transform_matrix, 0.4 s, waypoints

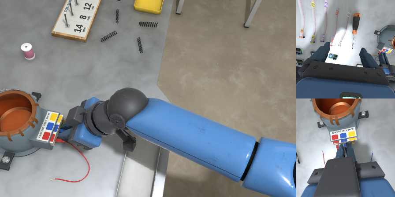R 684 -72 845, 55 28 -79, 46 -89 0, 13. L 579 202 976, 15 -3 -99, 55 -83 11, 94. Camera 422 57 1471, 24 -44 -86, -79 -61 9
right matrix: 0.701 0.455 0.549 0.684 0.357 -0.890 0.283 -0.072 0.618 -0.002 -0.787 0.845; gripper: 0.013
left matrix: 0.823 0.547 0.154 0.579 0.557 -0.830 -0.029 0.202 0.112 0.110 -0.988 0.976; gripper: 0.094

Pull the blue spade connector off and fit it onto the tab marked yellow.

right matrix: 0.702 0.458 0.545 0.683 0.355 -0.889 0.290 -0.073 0.618 -0.010 -0.786 0.843; gripper: 0.000
left matrix: 0.823 0.547 0.154 0.580 0.557 -0.830 -0.029 0.202 0.112 0.110 -0.988 0.976
